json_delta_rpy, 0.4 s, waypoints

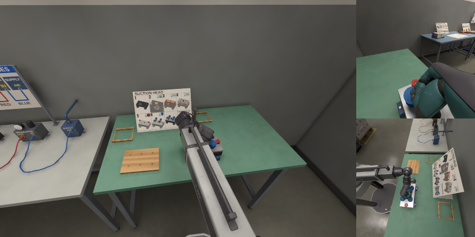R 629 -87 984, 44 -40 -80, -67 -74 0, 0, tips 22 45 80, 18 48 118, 6 36 87, -9 32 78, -20 32 71. Base. Camera 38 163 1612, 77 -7 -63, -9 -100 0

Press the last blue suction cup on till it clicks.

{"arm": {"position": {"x": -54.9, "y": -1.8, "z": 9.8}, "rotation": {"roll": 0.0, "pitch": 0.1, "yaw": 0.0}, "thumb": {"thumb_x": -0.4, "thumb_y": 0.2, "thumb_z": -0.3}, "index": {"index_x": -0.4, "index_y": 3.3, "index_z": 0.7}, "middle": {"middle_x": 0.0, "middle_y": 0.2, "middle_z": 0.0}, "ring": {"ring_x": 0.0, "ring_y": -0.3, "ring_z": 0.3}, "little": {"little_x": 0.8, "little_y": 0.2, "little_z": -0.1}}}
